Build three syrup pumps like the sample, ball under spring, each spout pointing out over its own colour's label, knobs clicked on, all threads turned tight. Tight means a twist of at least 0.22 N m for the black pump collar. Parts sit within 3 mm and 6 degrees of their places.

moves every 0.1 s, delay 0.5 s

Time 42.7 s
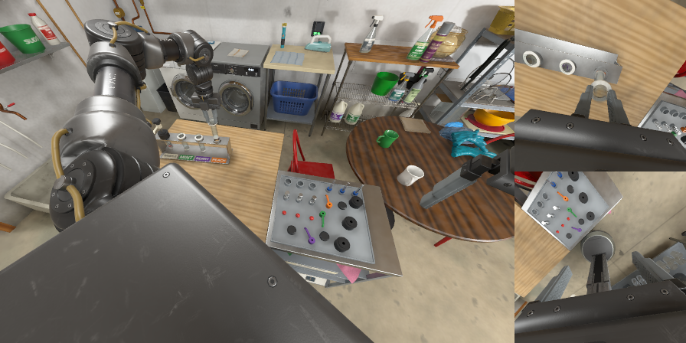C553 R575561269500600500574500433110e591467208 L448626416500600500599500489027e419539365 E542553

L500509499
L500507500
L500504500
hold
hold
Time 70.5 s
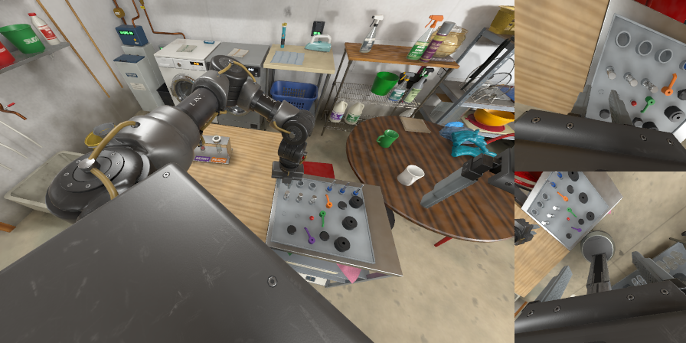C553 R575561269500600500574500433110e591467208 L533654340500600500599500489033e489560366 E542553

L518525487
L509524493
L504520497
L501514500
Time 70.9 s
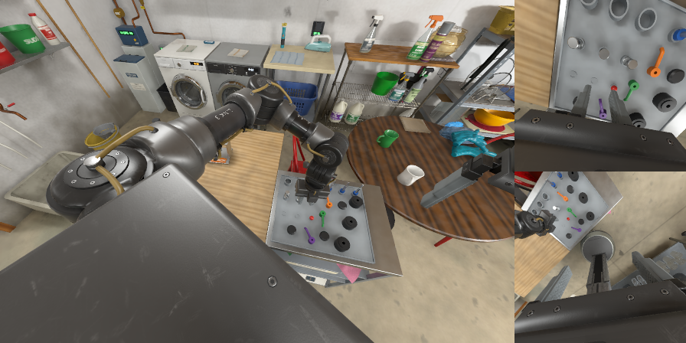C553 R575561269500600500574500433110e591467208 L552662326499600500599501489033e508568354 E542553

L500508500
hold
hold
hold
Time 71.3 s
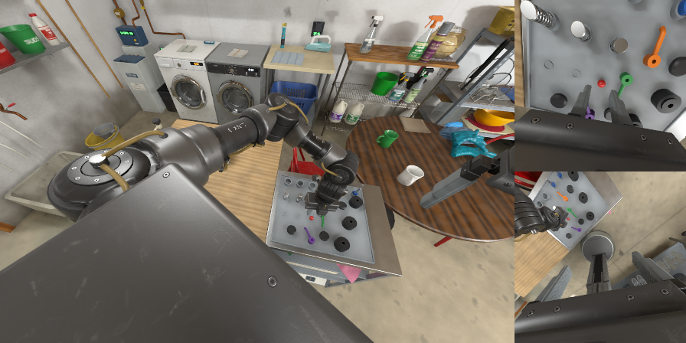C553 R575561269500600500574500433110e591467208 L559673321499600500599500489033e513575348 E542553

L500507501
L500515502
L500517501
L500513500
